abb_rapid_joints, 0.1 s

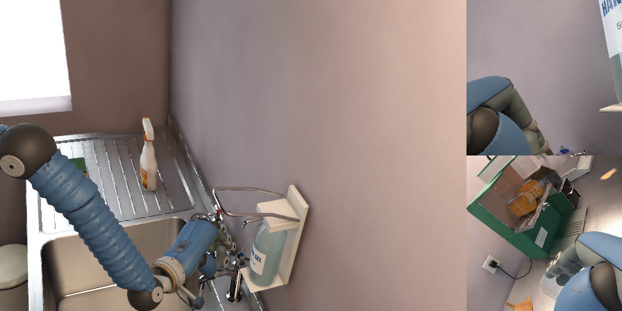R joints 136 11 43 137 19 57 48, 583 86 1254, 35 86 -37, 84 -47 -28, 154, tips 26 -17 196, 37 167 199, 7 168 200, -22 168 194. L joints 108 16 -2 77 71 73 -4, 773 749 1075, 37 66 -66, 23 -75 -62, 0, tips 37 -70 129, 32 -78 199, 11 -70 120, -19 -65 107. Torso joints 405. Camera 1053 -93 2048, -28 76 -59, 91 41 10
T_ROB_R: MoveAbsJ [135.6,11.3,42.8,136.9,19.3,56.8,47.5], vmax, fine, tool0;
T_ROB_R: g_MoveTo 153.6;
T_ROB_R: Set_thumb [26.3,-17.3,196.4];
T_ROB_R: Set_index [37.1,167.0,198.5];
T_ROB_R: Set_middle [7.0,167.8,199.6];
T_ROB_R: Set_ring [-22.1,168.4,193.7];
T_ROB_L: MoveAbsJ [108.3,15.8,-2.0,77.1,71.5,72.5,-4.3], vmax, fine, tool0;
T_ROB_L: g_MoveTo 0.0;
T_ROB_L: Set_thumb [37.5,-69.9,128.8];
T_ROB_L: Set_index [31.5,-77.9,198.7];
T_ROB_L: Set_middle [10.5,-70.0,120.1];
T_ROB_L: Set_ring [-18.7,-64.5,106.6];
Set_torso [405.1];

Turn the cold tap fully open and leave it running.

T_ROB_R: MoveAbsJ [135.5,11.3,42.8,136.7,19.2,56.7,47.5], vmax, fine, tool0;
T_ROB_L: MoveAbsJ [103.6,14.6,2.6,65.6,82.5,79.4,-10.9], vmax, fine, tool0;
T_ROB_L: Set_thumb [38.2,-70.2,128.5];
T_ROB_L: Set_index [33.5,-64.9,193.7];
T_ROB_L: Set_middle [10.3,-69.5,120.3];
T_ROB_L: Set_ring [-18.8,-64.5,106.4];
